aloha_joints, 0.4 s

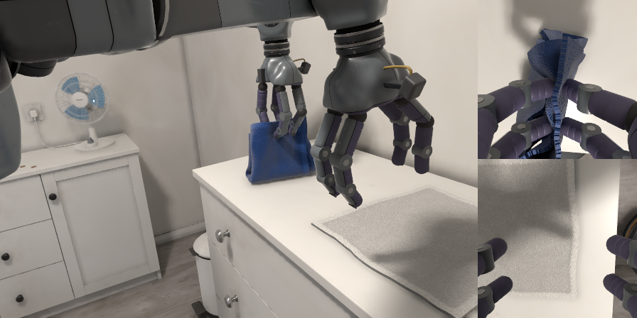R joints 90 -1 -88 73 85 -83 -148, 669 212 1097, 12 11 -99, -73 -66 -16, 99, tips 22 -59 176, 22 59 176, -22 59 176, -22 -59 176. L joints 45 107 -54 102 -80 80 -42, 448 552 1072, 0 0 -100, 76 -65 0, 3, tips 22 12 173, 22 -11 173, -22 -13 174, -22 11 173. Torso joints 728. Camera 673 -338 1313, -34 88 -31, 94 33 -10
[0.785, 1.863, -0.942, 1.788, -1.397, 1.400, -0.729, 0.02, 0.022, 0.012, 0.173, 0.022, -0.011, 0.173, -0.022, -0.013, 0.174, -0.022, 0.011, 0.173, 1.579, -0.018, -1.544, 1.265, 1.486, -1.457, -2.592, 0.66, 0.022, -0.059, 0.176, 0.022, 0.059, 0.176, -0.022, 0.059, 0.176, -0.022, -0.059, 0.176, 0.728]

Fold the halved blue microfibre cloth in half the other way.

[0.785, 1.863, -0.943, 1.788, -1.398, 1.398, -0.729, 0.00, 0.022, -0.007, 0.164, 0.022, 0.017, 0.158, -0.022, 0.018, 0.158, -0.022, -0.017, 0.158, 1.578, -0.018, -1.544, 1.262, 1.487, -1.456, -2.594, 0.66, 0.022, -0.059, 0.176, 0.022, 0.059, 0.176, -0.022, 0.059, 0.176, -0.022, -0.060, 0.176, 0.728]
